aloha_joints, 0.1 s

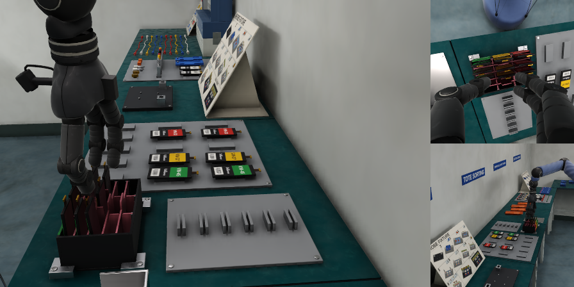R joints 140 73 -134 135 -76 15 83, 517 -400 131, 3 15 -99, 40 90 15, 48, tips 0 -35 176, 15 35 178, -15 35 178. Torso joints 593. Camera 535 -1006 416, 25 89 -39, 96 -27 0
[2.441, 1.275, -2.336, 2.348, -1.321, 0.267, 1.443, 0.31, 0.000, -0.035, 0.176, 0.015, 0.035, 0.178, -0.015, 0.035, 0.178, 0.593]

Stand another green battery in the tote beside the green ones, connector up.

[2.437, 1.276, -2.335, 2.339, -1.317, 0.268, 1.436, 0.33, 0.000, -0.038, 0.177, 0.015, 0.035, 0.178, -0.015, 0.035, 0.178, 0.593]
